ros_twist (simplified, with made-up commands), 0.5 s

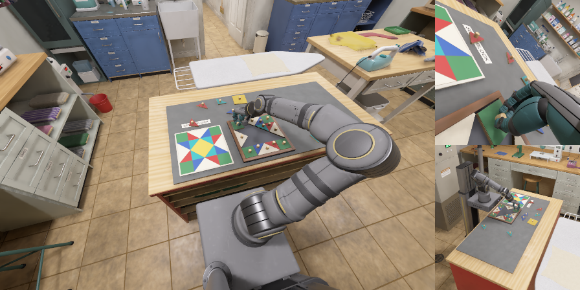R 483 -85 44, 3 1 -100, 94 34 3, 8, tips 13 29 105, 17 50 105, 3 49 105. Base. Head -14 54. Camera 10 140 574, 56 -14 -81, -25 -97 0

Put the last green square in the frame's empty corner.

twist: {linear: {x: 0.001, y: 0.002, z: -0.001}, angular: {x: 0.00, y: 0.00, z: 0.00}}
gripper: {position: 0.014}
thumb: {thumb_x: 0.000, thumb_y: -0.012, thumb_z: 0.002}
index: {index_x: 0.000, index_y: 0.007, index_z: 0.002}
middle: {middle_x: 0.000, middle_y: 0.009, middle_z: 0.001}
cmd_vel: {linear: {x: 0.000, y: 0.000}, angular: {z: 0.000}}
head: {pan: 0.00, tilt: 0.00}
